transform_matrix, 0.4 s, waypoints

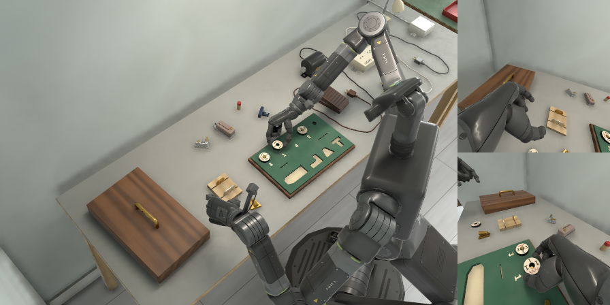R 428 -114 55, -21 54 -82, 93 37 1, 23, tips 16 20 124, 15 73 125, 7 44 68, -10 41 60, -22 40 54. L 478 261 181, 15 -70 -70, -98 -21 0, 38, tips 15 -10 124, 15 -83 125, 7 -44 74, -10 -40 66, -21 -39 60. Base. Camera 191 958 1406, 23 -56 -80, -91 -41 3
right matrix: -0.303 0.930 -0.207 0.428 0.758 0.367 0.540 -0.114 0.578 0.007 -0.816 0.055; gripper: 0.023; thumb: 0.016 0.020 0.124; index: 0.015 0.073 0.125; middle: 0.007 0.044 0.068; ring: -0.010 0.041 0.060; little: -0.022 0.040 0.054
left matrix: 0.144 -0.978 0.150 0.478 -0.688 -0.208 -0.695 0.261 0.711 -0.003 -0.703 0.181; gripper: 0.038; thumb: 0.015 -0.010 0.124; index: 0.015 -0.083 0.125; middle: 0.007 -0.044 0.074; ring: -0.010 -0.040 0.066; little: -0.021 -0.039 0.060
base: 0.000 0.000 0.000

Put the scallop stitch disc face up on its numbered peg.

right matrix: -0.301 0.928 -0.221 0.426 0.746 0.374 0.551 -0.114 0.593 0.001 -0.805 0.052; gripper: 0.008; thumb: 0.016 0.025 0.123; index: 0.015 0.069 0.124; little: -0.021 0.040 0.055
left matrix: 0.143 -0.978 0.151 0.478 -0.688 -0.208 -0.696 0.261 0.712 -0.005 -0.702 0.181; thumb: 0.014 -0.010 0.124; index: 0.014 -0.084 0.125; middle: 0.006 -0.044 0.075; ring: -0.009 -0.040 0.066; little: -0.021 -0.039 0.061
